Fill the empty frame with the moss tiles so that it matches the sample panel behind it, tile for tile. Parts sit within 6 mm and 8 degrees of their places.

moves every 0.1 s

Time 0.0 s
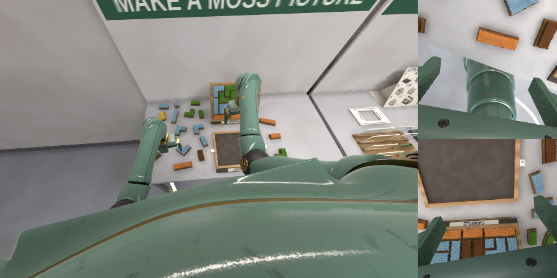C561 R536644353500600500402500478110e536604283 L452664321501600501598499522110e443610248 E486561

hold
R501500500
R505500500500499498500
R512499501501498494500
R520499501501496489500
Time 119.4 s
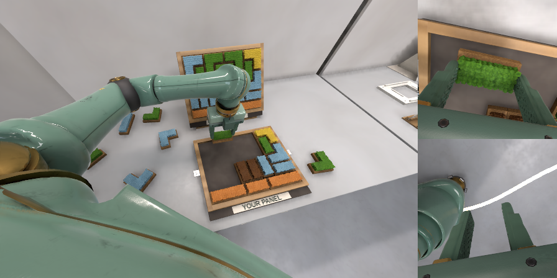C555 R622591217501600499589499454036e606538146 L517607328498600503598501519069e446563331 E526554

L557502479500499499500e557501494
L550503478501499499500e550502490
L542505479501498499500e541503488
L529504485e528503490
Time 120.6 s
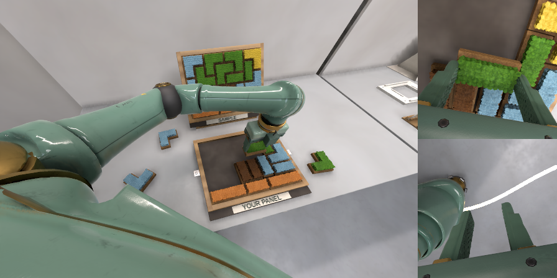C555 R622591217501600500589499454036e606538146 L543610316499600504598500522069e472564326 E526554

L499511500
L500513500
L500514499
L500512499
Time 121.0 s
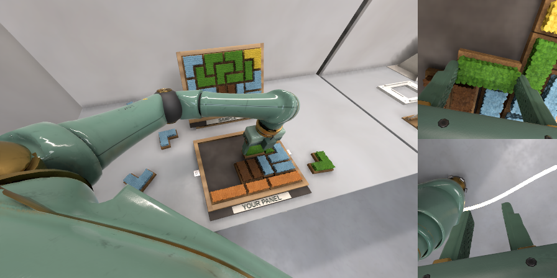C555 R622591217501600500589499454036e606538146 L543616316499600504598500522069e472568324 E526554

L502508498
L503505496
L503503496
L501502498
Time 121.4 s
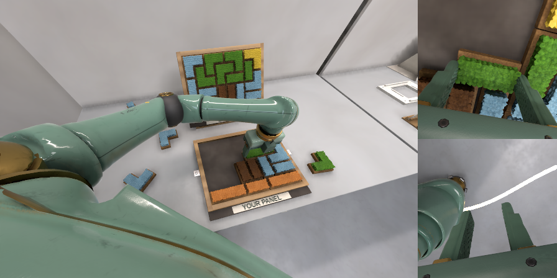C555 R622591217501600500589499454036e606538146 L544618315499600504598500522069e473569323 E526554

hold
L500500499
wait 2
R500500500500500500514 L500500499500500500514
L500500499500500500503
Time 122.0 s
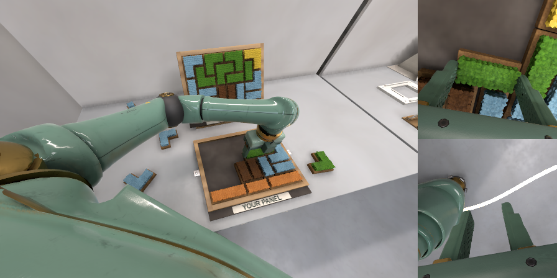C555 R622591217501600500589499454044e606538146 L544619315498600504598501522078e473569323 E526554

hold
R501500500
hold
hold
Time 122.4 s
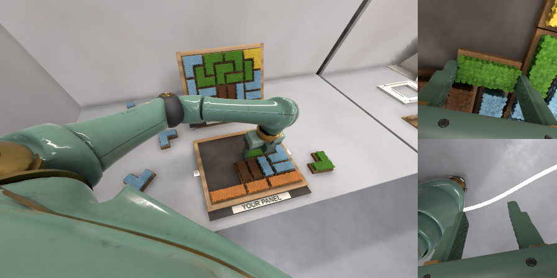C555 R622591217500600500589499454050e606538146 L544619315498600504598501522071e473569323 E526554

R499500503500499500500 L500495500
R498502510500498500500 L500488500
R496504522500496500500 L499483500
R494506536500493500500 L498483500e499491504
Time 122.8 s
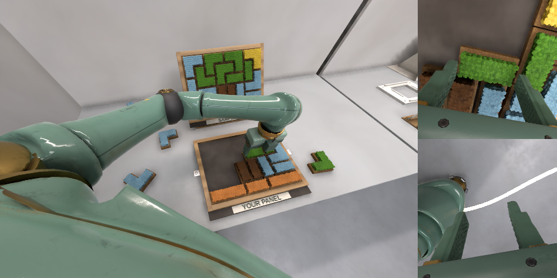C555 R621592221500600499590499457050e610538150 L544615315499600504598500522072e473567324 E526554

R493509549500491500500 L492487503e493494505
R491511558500489500500 L482494507500499500500e483498508
R490512563500488500500 L468498511500497500500e469500510
R490513565501488500500 L455500515499496500500e456500512
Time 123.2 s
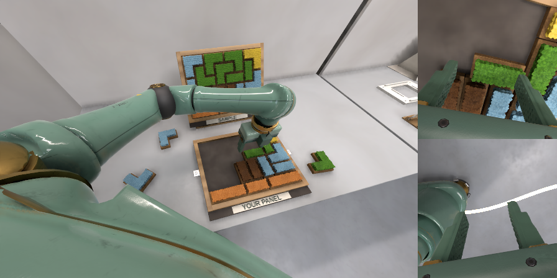C555 R618596241500600499595499469050e625539173 L539611317499600505597500523072e466565327 E526554

R489514564501488500500 L447500516499495500500e447499510
R489516564501488499500 L442500516499495500500e442499507
R490515565501488499500 L440499516499495501500e440498502
R490515564501488500500 L439500515499495501500e440497497
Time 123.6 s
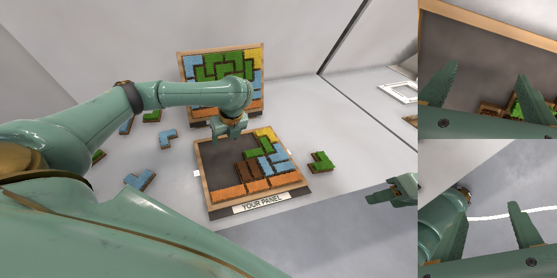C555 R614603272501600499599499488050e631541202 L513611325499600503595500530072e442565330 E526554

R491515564501488500500 L439500514499495500500e439496492
R491516563501488500500 L439501512499495500500e439495487
R491516561501488500500 L439500511500495498500e437493480
R492516555502489499500 L440500512500495496500e435491473
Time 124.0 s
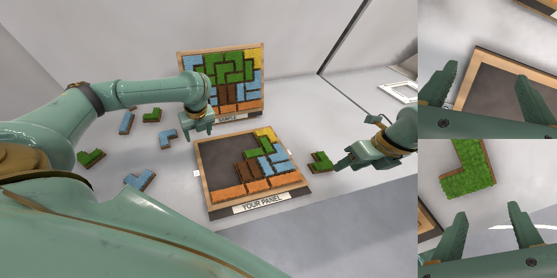C555 R610610298500600498600500506050e627545229 L488611330501600503593498537072e415563325 E526554

R494515542502492499500 L441500515500495494500
R496511527501495499500 L444500521501495494500
R499506514501497500500 L446499527500495497500
R501503505 L447499532499495502500
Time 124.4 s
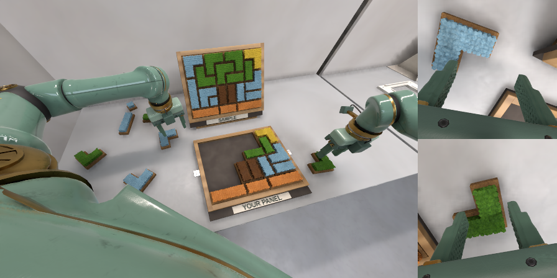C555 R608615311501600499599500514050e621547241 L465611340509600503589491544072e392555312 E526554

R501501501 L450500536498495505500
L452500539498495506500
L452499541498495505500
L453499541499495504500
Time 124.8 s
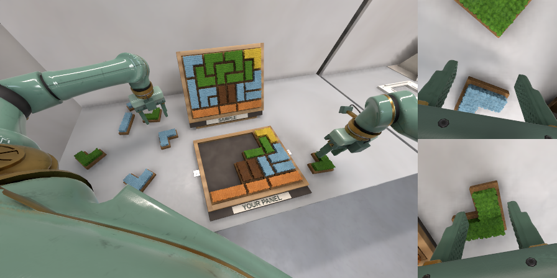C555 R608615312500600499599500515050e621548241 L447611354502600501587497550072e388551309 E526554

L453499540500495502500
L452500539500495501500
L452501538500495500500
L452503536500495500500
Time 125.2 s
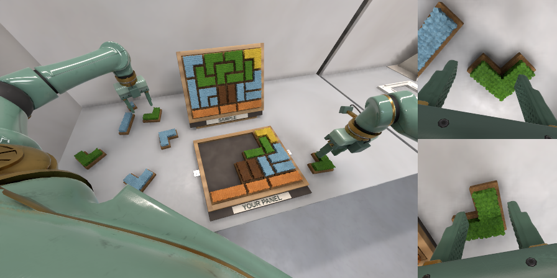C555 R608615312500600500599500515050e621548241 L424611374501600499582500557072e389552310 E526554

L453505533501495501500
L459507529501495501500
L468507522
L479506515501498501500
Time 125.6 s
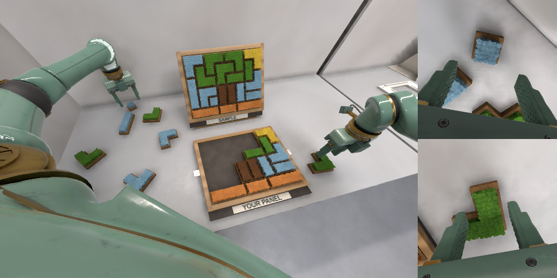C555 R608615312501600500599500515050e621548241 L407614386501600499579499562072e395555315 E526554

L489504508
L497501503500499501500
hold
L501500500
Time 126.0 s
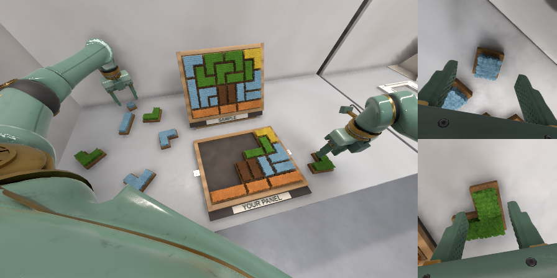C555 R608615312500600500599500515050e621548241 L404615388501600499578500563072e397555316 E526554

hold
hold
L501502499500500500478
L501505499
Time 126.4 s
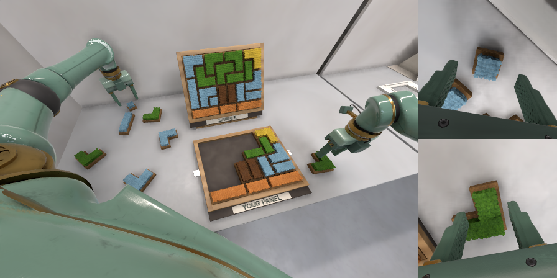C555 R608615312500600500599500515050e621548241 L404615388500600499578500563061e397555316 E526554

L500508500
L500510500
L500510500
L499508499
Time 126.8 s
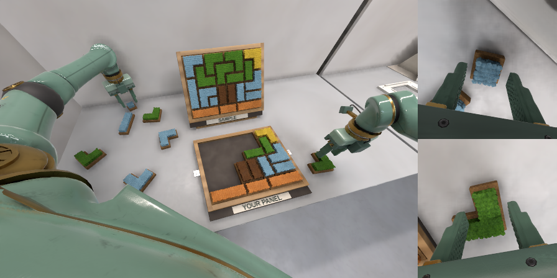C555 R608615312500600500599500515050e621548241 L404620389500600499578500563050e398557317 E526554

hold
hold
hold
hold
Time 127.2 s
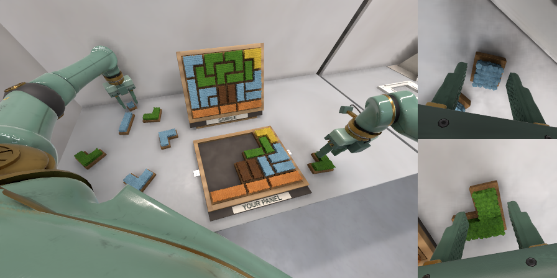C555 R608615312500600500599500515050e621548241 L404621388500600499578500563050e398557317 E526554

L500499500501500500460
L500499500501500500460
L500500500500500500470
hold
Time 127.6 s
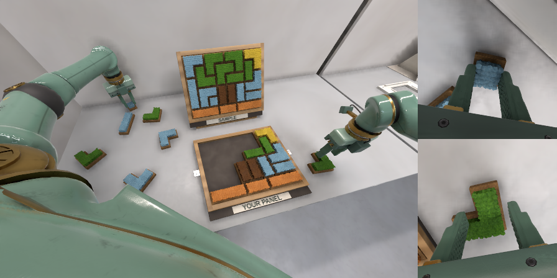C555 R608615312500600500599500515050e621548241 L404621389500600500578500563029e398557317 E526554

L500498499
L500492499
L500484499
L501475499
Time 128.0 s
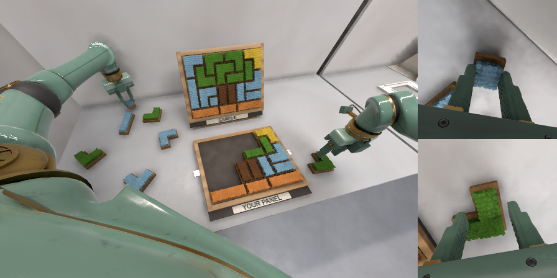C555 R608615312500600500599500515050e621548241 L404617388500600500578500563029e397556316 E526554

L503471497500502500500
L511476491500505500500
L520484483500510500500
L532492474499516499500
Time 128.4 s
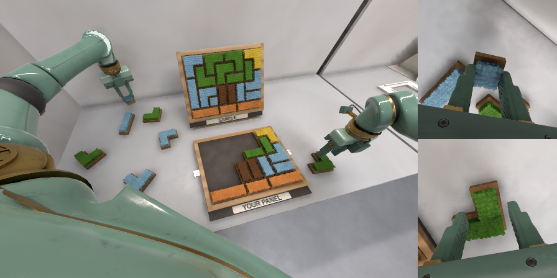C555 R608615312500600499599500515050e621548241 L410607383500600501584500554029e393552313 E526554

L541497466499520499500
L547500461499522500500
L549500459499524499500
L550500459499525499500
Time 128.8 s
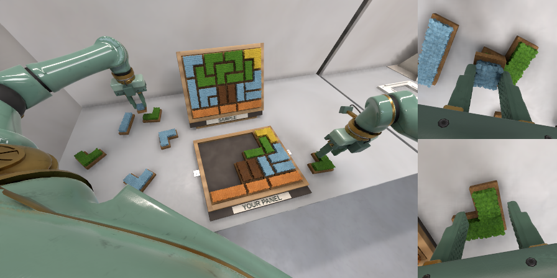C555 R608616312500600499599500515050e621548241 L429607367500600501597500524029e387550308 E526554

L550500460499524499500
L551500460499524500500
L551500459498525500500
L550500460499525499500
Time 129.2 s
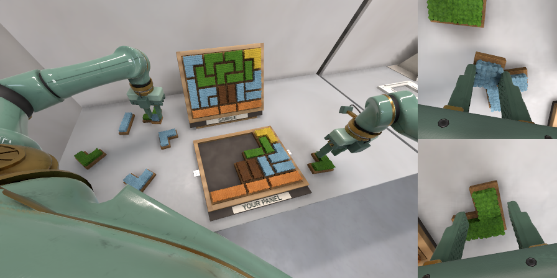C555 R608615312500600499599500515050e621548241 L450607350500600500599500488029e388552310 E526554

L551500460499525499500
L551500460500524498500
L551500460501524497500
L550500460500524499500
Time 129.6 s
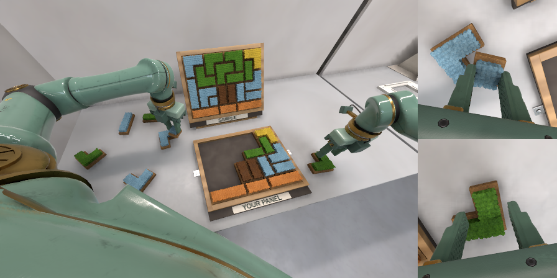C555 R608615312500600499599500515050e621548241 L471607333502600501589498455029e397558316 E526554

L550500459499524502500
L550500460499524502500
L549499460499524501500
L549499460499525500500
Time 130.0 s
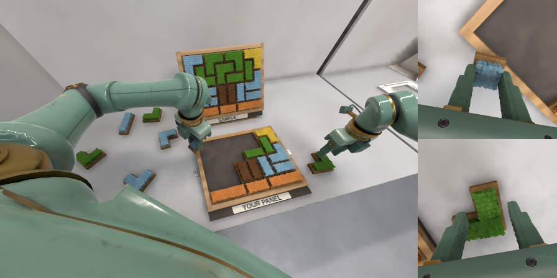C555 R608615312501600499599500515050e621548241 L491607316499600499567500426029e418564326 E526554

L550499460500524499500e561511513
L550501460500524499500e563512507
L548502461499523499500e563511501
L543503465499521499500e557510496
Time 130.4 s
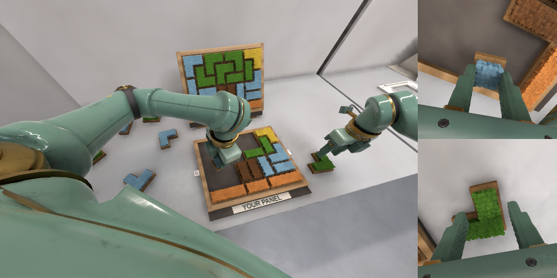C555 R608616312500600499599500515050e621548241 L512607299499600499538500408029e445568329 E526554

L537504470500518499500e548510492
L527504478500513499500e534508492
L516502487500508499500e519506494
L506501494
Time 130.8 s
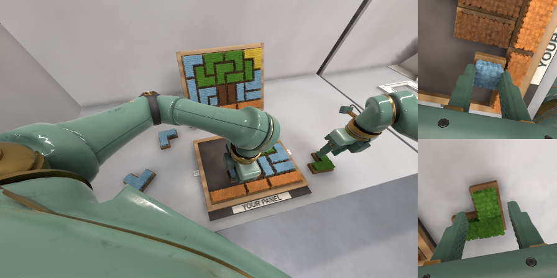C555 R608615312500600500599500515050e621548241 L522609291499600500521500402029e460571326 E526554

hold
hold
hold
R500502500 L500504501
R499504501 L500508501
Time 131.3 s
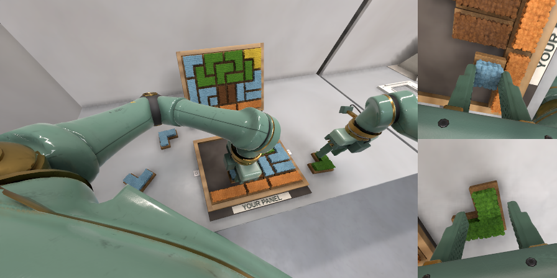C555 R608616312500600500599500515050e621548241 L522609291500600500522500402029e461572326 E526554

R499508501 L500512500
R500510500 L500514500
R500509499 L500514500
R500507499 L500511500
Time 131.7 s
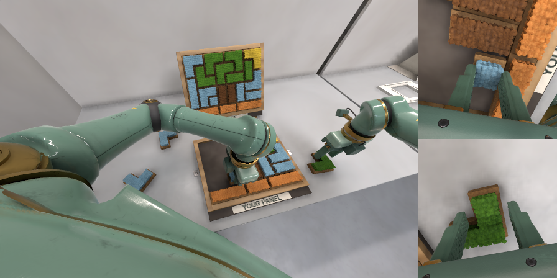C555 R608619312500600499599500515050e620550242 L522615291500600499522500402029e459576324 E526554

L503508499
R499501500 L507505500e505508494
L507503500
L504502500
